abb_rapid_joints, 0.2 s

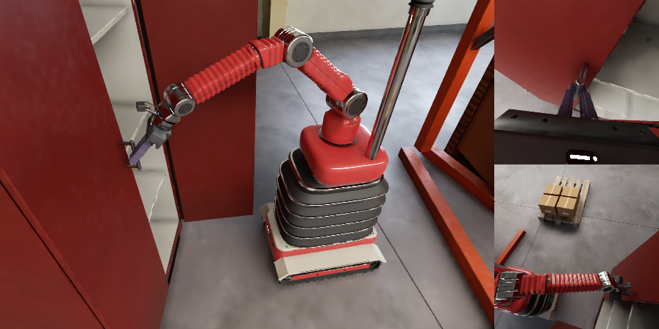R joints -17 42 67 -21 33 -148, 859 196 990, 66 -1 -75, -1 -100 0, 14. Camera 630 1076 1685, -13 -74 -66, -98 18 0
MoveAbsJ [-16.8,41.7,67.4,-21.4,33.0,-148.3], vmax, fine, tool0;
g_MoveTo 13.5;

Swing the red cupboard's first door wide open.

MoveAbsJ [-17.2,40.2,70.0,-22.5,32.0,-146.7], vmax, fine, tool0;
g_MoveTo 0.2;
